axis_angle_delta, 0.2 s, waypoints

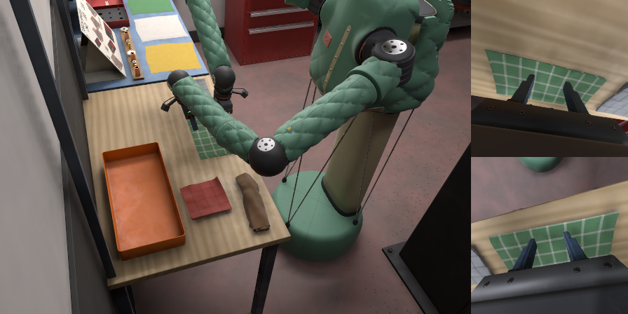R 569 -43 902, 0 0 -100, 0 100 0, 54. L 690 -44 916, -22 0 -97, 0 -100 0, 58. Base. Camera 966 1176 2011, -25 -65 -72, -95 31 5

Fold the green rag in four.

right position: 0.0 0.0 -0.1; rotation: -0.06 -0.63 -0.78 0.1
left position: 0.0 0.0 0.0
base: 0.0 0.0 0.0
